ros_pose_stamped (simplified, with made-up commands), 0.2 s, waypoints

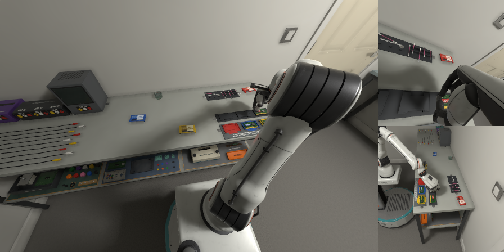R 553 -381 56, -7 6 -100, 88 -47 -9, 3, tips 24 49 155, 26 82 157, 9 64 89, -14 61 80, -31 59 73. Base. Camera 16 142 636, 62 -10 -78, -16 -99 0
pose: {position: {x: 0.5526, y: -0.3815, z: 0.0559}, orientation: {x: -0.859, y: -0.511, z: 0.017, w: 0.042}}
gripper: {position: 0.0026}
thumb: {thumb_x: 0.0242, thumb_y: 0.0487, thumb_z: 0.1550}
index: {index_x: 0.0259, index_y: 0.0815, index_z: 0.1567}
middle: {middle_x: 0.0092, middle_y: 0.0637, middle_z: 0.0894}
ring: {ring_x: -0.0140, ring_y: 0.0608, ring_z: 0.0795}
little: {little_x: -0.0310, little_y: 0.0593, little_z: 0.0726}
base: {forward: 0.0000, left: 0.0000, turn_left: 0.000}

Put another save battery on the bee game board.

pose: {position: {x: 0.5008, y: -0.4294, z: 0.0515}, orientation: {x: -0.784, y: -0.621, z: -0.004, w: 0.013}}
gripper: {position: 0.0000}
thumb: {thumb_x: 0.0254, thumb_y: 0.0532, thumb_z: 0.1523}
index: {index_x: 0.0268, index_y: 0.0768, index_z: 0.1544}
middle: {middle_x: 0.0092, middle_y: 0.0630, middle_z: 0.0900}
ring: {ring_x: -0.0142, ring_y: 0.0612, ring_z: 0.0790}
little: {little_x: -0.0301, little_y: 0.0591, little_z: 0.0732}
base: {forward: 0.0002, left: 0.0004, turn_left: 0.000}
